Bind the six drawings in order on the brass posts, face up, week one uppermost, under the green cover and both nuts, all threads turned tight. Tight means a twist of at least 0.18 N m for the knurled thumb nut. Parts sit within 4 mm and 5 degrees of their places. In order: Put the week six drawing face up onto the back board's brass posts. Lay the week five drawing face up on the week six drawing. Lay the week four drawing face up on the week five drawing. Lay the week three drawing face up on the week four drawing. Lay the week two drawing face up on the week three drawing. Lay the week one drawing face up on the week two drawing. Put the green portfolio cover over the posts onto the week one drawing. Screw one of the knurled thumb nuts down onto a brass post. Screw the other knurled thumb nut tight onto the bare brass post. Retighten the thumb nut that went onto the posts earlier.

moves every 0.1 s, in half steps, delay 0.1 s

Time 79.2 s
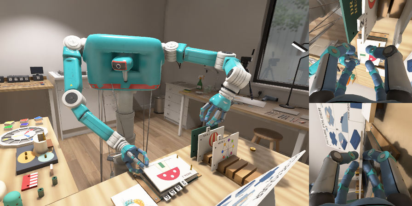C517 R495608392567507426545575548018t500484622i516500622m500516623r485500623e402565453 L567568422459591502591541488030t500522623i521500623m500478623r478500623e600505491

R477494524500500500500i501500501 L583496581479500472500e537448606
R485492519496500503500t500500501r500500501 L579506581479500463500e523444595
R492472514479498509500 L573522570482500462500
R495452509459496516500t500496500i504500500m500504500r496500500 L562538557485500469500
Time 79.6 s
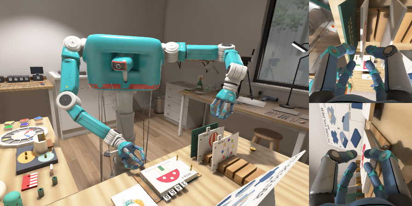C517 R492606396567506426543578546021t500483623i518500623m500517623r482500623e397567455 L583569437480597489597518483030t500522623i521500623m500478623r478500623e605496508

R503452504441498524500 L538546535491500479500
R509460500426500530500t500496500 L516544513497500489500
R511466501420504533500 L505528503
R508468502417508534500 L502508501498500499500
